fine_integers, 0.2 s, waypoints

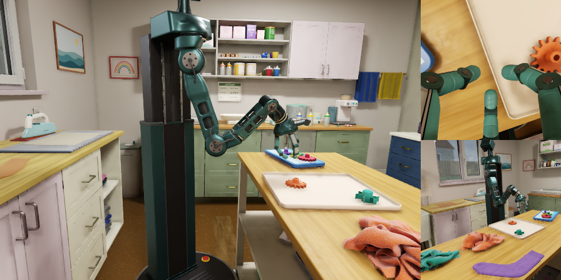R 333 306 97, 25 15 -96, 1 -99 -15, 32, tips 0 -24 152, 21 12 153, -21 12 152. Base. Camera 898 -633 351, -75 64 -19, 65 76 2
33284,30604,9659,-29628,75,-3798,3156,0,-2404,15234,2123,1226,15275,-2051,1184,15240,0,0,0

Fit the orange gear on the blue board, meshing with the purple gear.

38731,24661,7659,-29756,2436,-4243,3110,0,-2382,15251,2111,1261,15282,-2113,1147,15251,3,-3,3
